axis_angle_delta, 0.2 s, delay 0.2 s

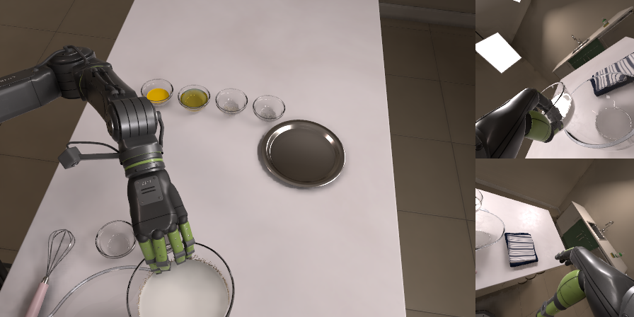R 362 8 397, 0 0 -100, 100 0 0, 96, tips 15 -12 123, 21 106 124, 4 106 125, -13 107 122, -28 104 102. L 459 465 192, 45 -9 -89, -83 32 -45, 0, tips 18 -38 124, 22 -53 125, 8 -49 125, -12 -50 121, -27 -60 109. Camera 726 372 839, -44 39 -81, 60 80 5

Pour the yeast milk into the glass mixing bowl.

right position: -0.1 0.0 0.0; rotation: 0.69 -0.73 0.02 0.1
left position: -0.1 -0.3 0.9; rotation: 0.95 -0.32 0.00 11.5; thumb: -0.1 -3.8 -2.1; index: -0.3 2.2 -1.1; middle: -0.3 0.9 -0.5; ring: 0.1 0.6 -0.3; little: 0.0 0.1 0.0
